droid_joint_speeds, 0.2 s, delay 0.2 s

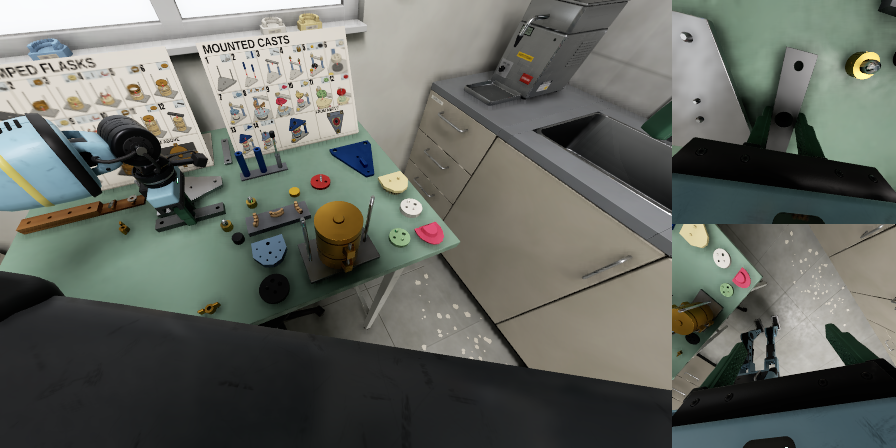R joints 11 136 35 105 137 -91 35, 395 -308 1233, 0 0 -100, 0 -100 0, 110. L joints 109 70 -96 101 -94 81 -29, 467 423 896, -1 1 -100, -87 -49 0, 32. Torso joints 436. Base. Head 8 54. Camera 170 10 1338, 58 8 -81, 14 -99 0

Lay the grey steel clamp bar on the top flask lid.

[-0.01, 0.01, 0.00, -0.01, 0.00, 0.00, 0.00, 0.00, 0.25, -0.02, 0.23, 0.14, 0.19, 0.44, 0.15, 0.80, 0.000, 0.000, 0.000, 0.00, 0.00, 0.00]
